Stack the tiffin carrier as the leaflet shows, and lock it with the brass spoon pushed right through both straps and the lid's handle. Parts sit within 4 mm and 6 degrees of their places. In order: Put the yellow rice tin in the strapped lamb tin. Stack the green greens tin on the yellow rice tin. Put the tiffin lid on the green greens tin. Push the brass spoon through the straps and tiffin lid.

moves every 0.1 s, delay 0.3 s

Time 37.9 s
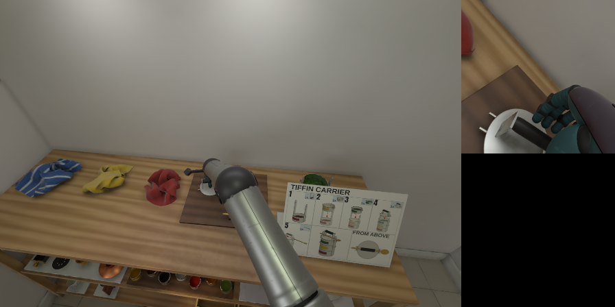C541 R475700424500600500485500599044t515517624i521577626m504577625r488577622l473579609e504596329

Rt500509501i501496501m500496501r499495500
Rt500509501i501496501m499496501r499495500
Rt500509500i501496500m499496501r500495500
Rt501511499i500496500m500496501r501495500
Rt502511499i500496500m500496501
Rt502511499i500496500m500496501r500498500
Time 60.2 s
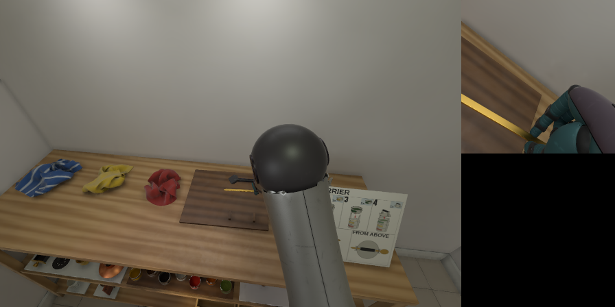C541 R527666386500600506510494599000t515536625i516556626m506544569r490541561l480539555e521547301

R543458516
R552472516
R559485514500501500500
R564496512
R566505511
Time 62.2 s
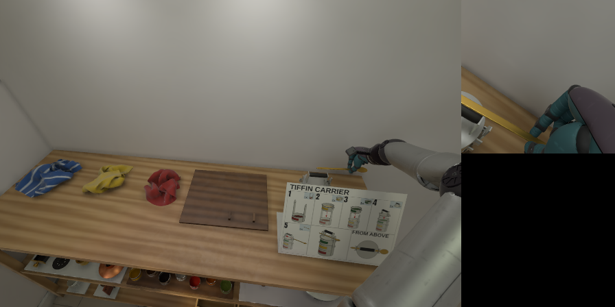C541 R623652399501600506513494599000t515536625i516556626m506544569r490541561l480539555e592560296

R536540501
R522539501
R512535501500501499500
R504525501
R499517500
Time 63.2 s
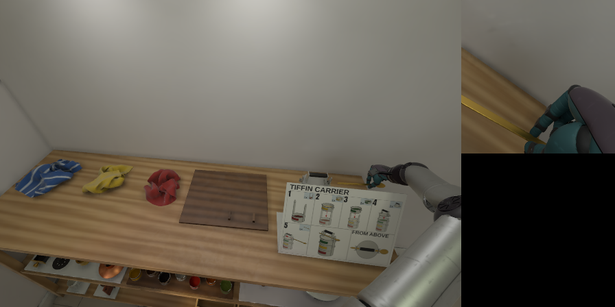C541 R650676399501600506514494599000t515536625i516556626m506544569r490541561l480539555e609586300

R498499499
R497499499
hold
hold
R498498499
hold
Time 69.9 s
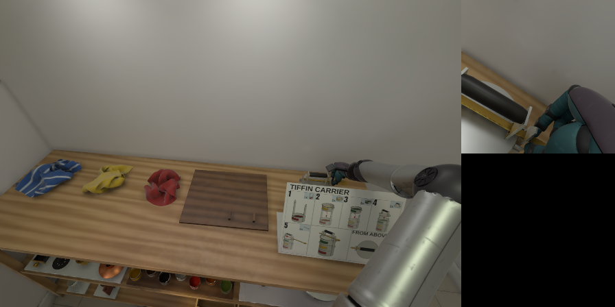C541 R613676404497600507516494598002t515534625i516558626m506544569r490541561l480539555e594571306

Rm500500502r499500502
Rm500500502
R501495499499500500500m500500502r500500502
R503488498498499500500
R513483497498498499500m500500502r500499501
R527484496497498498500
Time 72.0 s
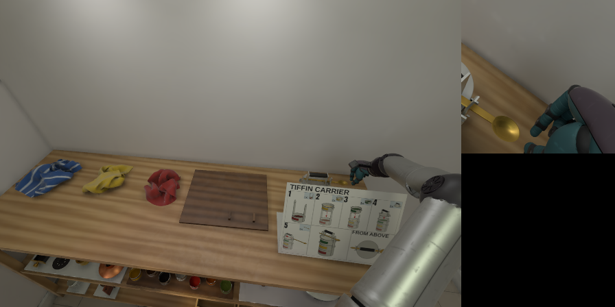C541 R632673402500600500512500599001t515535625i516557626m507544575r490540566l479539559e599576305

R484500501
R485499501i500501500
R485499500
R485499500
R486498501
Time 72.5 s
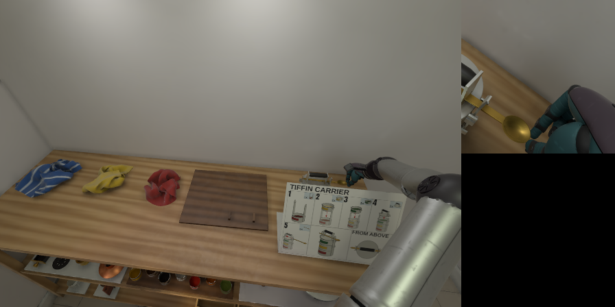C541 R629677402500600500512500599000t515538625i516555625m506544574r490540566l479539560e599577306

R490498500
R494499500
R498499499
hold
hold
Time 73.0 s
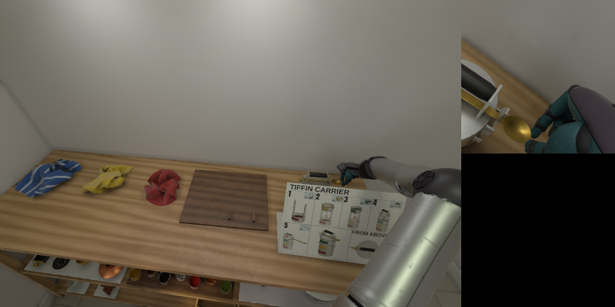C541 R623676403500600500512500599000t515538625i516556625m507544574r490540566l479539560e596574307

hold
hold
R500500499
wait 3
R511495497t500494500i499506500
R523489496t500482500i499517500
R533476495t500472500i499528500
R535465495
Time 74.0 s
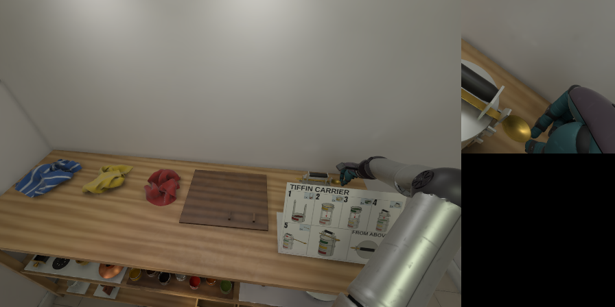C541 R623677403500600500512500599000t515538625i516556625m507544574r490540566l479539560e596575307

R532456495
R528455495
R521462496
R515471497
R508483498
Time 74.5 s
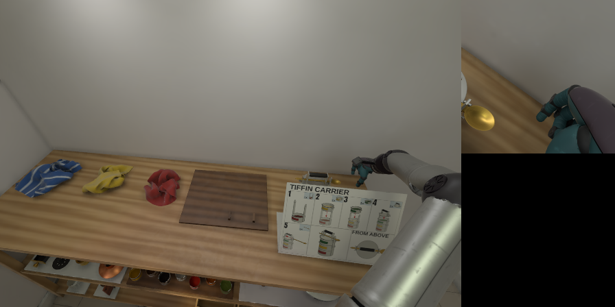C541 R635667402500600500512500599038t515511625i515583625m507544574r490540566l479539560e599574304

hold
hold
hold
hold
hold
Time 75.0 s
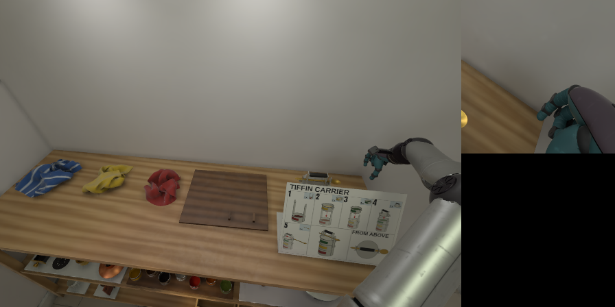C541 R641655401500600500512500599040t515509625i515584625m507544574r490540566l479539560e599572302

hold
hold
hold
hold
hold
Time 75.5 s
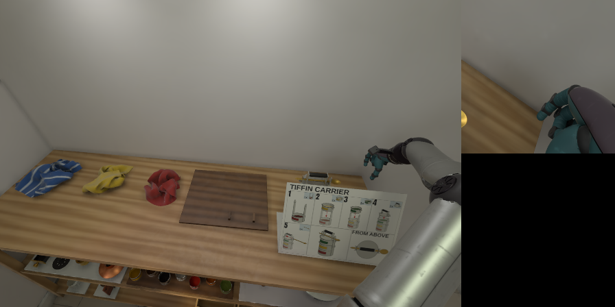C541 R641655401500600500512500599040t515509625i515584625m507544574r490540566l479539560e599572302

hold
hold
hold
hold
hold
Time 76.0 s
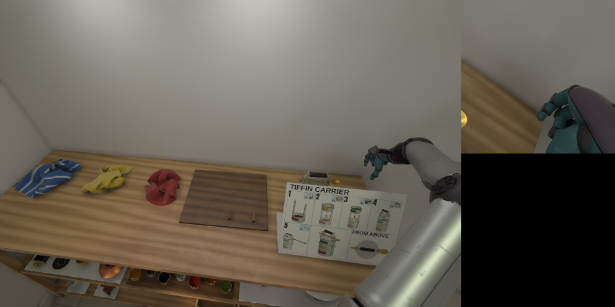C541 R641655401500600500512500599040t515509625i515584625m507544574r490540566l479539560e599572302

done
